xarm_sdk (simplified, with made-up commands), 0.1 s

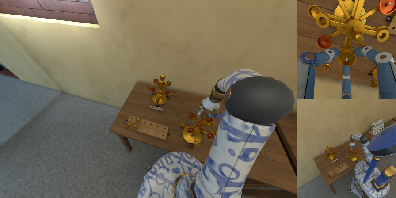R 493 24 235, 1 0 -100, 11 99 0, 36, tips 0 -25 147, 23 13 146, -23 13 147. Base. Camera 8 185 829, 57 28 -78, 44 -90 0
arm.set_servo_cartesian([493.2, 24.1, 235.4, -179.9, 0.3, 173.5])
arm.set_gripper_position(213)
arm.move_thumb(0.0, -24.7, 146.6)
arm.move_index(23.0, 13.3, 146.4)
arm.move_middle(-22.7, 12.9, 146.6)
base.move(0.0, 0.0, 0.0)

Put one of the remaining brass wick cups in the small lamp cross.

arm.set_servo_cartesian([493.0, 24.6, 243.5, -179.9, 0.4, 173.5])
arm.set_gripper_position(240)
arm.move_thumb(0.0, -27.1, 146.6)
arm.move_index(25.5, 14.9, 146.4)
arm.move_middle(-25.2, 14.5, 146.6)
base.move(0.0, -0.1, 0.0)
